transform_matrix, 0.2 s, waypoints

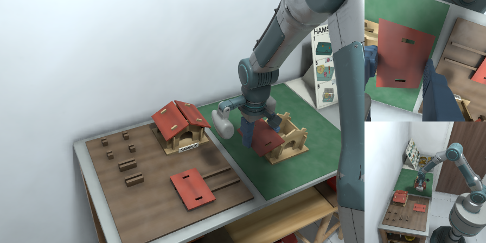R 563 -35 100, 3 -10 -99, -31 94 -10, 82. Base. Camera -72 282 778, 73 -13 -67, -14 -99 5
matrix: -0.950 -0.312 0.027 0.563 -0.314 0.944 -0.098 -0.035 0.005 -0.102 -0.995 0.100; gripper: 0.082
base: 0.000 0.000 0.000

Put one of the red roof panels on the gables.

matrix: -0.950 -0.306 0.067 0.587 -0.313 0.924 -0.221 -0.072 0.006 -0.230 -0.973 0.104; gripper: 0.072
